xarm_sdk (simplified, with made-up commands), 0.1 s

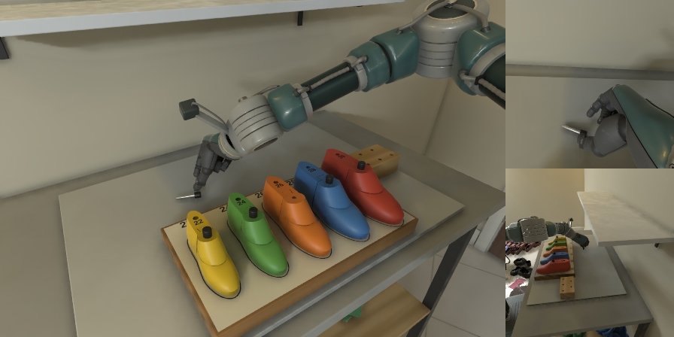R 646 -49 861, 27 39 -88, 84 -55 1, 18, tips 15 24 124, 15 70 125, 6 43 74, -9 41 66, -21 39 59. Base. Camera 167 221 1226, 63 -56 -54, -67 -74 -1
arm.set_servo_cartesian([645.6, -48.9, 860.9, 179.1, -28.6, 57.4])
arm.set_gripper_position(162)
arm.move_thumb(14.7, 23.6, 124.4)
arm.move_index(15.4, 70.3, 125.0)
arm.move_middle(6.2, 43.5, 74.0)
arm.move_ring(-9.5, 40.6, 65.7)
arm.move_little(-21.5, 38.8, 59.2)
base.move(0.0, 0.0, 0.0)

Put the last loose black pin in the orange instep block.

arm.set_servo_cartesian([645.7, -48.9, 853.5, 179.2, -29.6, 51.9])
arm.set_gripper_position(159)
arm.move_thumb(14.9, 24.4, 124.4)
arm.move_index(15.3, 69.6, 124.9)
arm.move_middle(6.1, 43.6, 74.2)
arm.move_ring(-9.5, 40.6, 65.8)
arm.move_little(-21.3, 39.3, 58.7)
base.move(0.0, 0.2, 0.0)
